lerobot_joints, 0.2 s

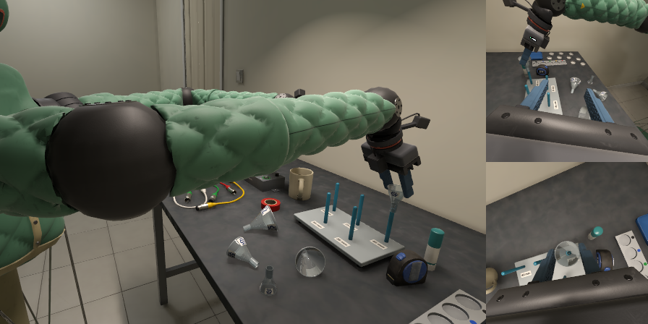R joints 97 -9 -91 54 -96 65 -156, 940 383 970, 37 31 -87, 66 -75 1, 44. L joints -35 93 38 111 148 -43 114, 705 461 1034, 47 -80 -36, -87 -48 -8, 70. Torso joints 522. Camera 809 -318 1214, -32 90 -30, 94 35 3
{"right_j1.pos": 96.8, "right_j2.pos": -9.4, "right_j3.pos": -90.6, "right_j4.pos": 53.6, "right_j5.pos": -96.0, "right_j6.pos": 65.4, "right_j7.pos": -156.0, "right_grip.pos": 40, "left_j1.pos": -35.0, "left_j2.pos": 93.1, "left_j3.pos": 38.5, "left_j4.pos": 111.1, "left_j5.pos": 148.0, "left_j6.pos": -42.6, "left_j7.pos": 113.6, "left_grip.pos": 64, "t1.pos": 522.4}

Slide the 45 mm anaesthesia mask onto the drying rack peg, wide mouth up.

{"right_j1.pos": 96.4, "right_j2.pos": -9.5, "right_j3.pos": -90.9, "right_j4.pos": 53.5, "right_j5.pos": -96.3, "right_j6.pos": 64.9, "right_j7.pos": -155.9, "right_grip.pos": 34, "left_j1.pos": -35.0, "left_j2.pos": 93.1, "left_j3.pos": 38.5, "left_j4.pos": 111.1, "left_j5.pos": 148.0, "left_j6.pos": -42.6, "left_j7.pos": 113.6, "left_grip.pos": 64, "t1.pos": 522.4}
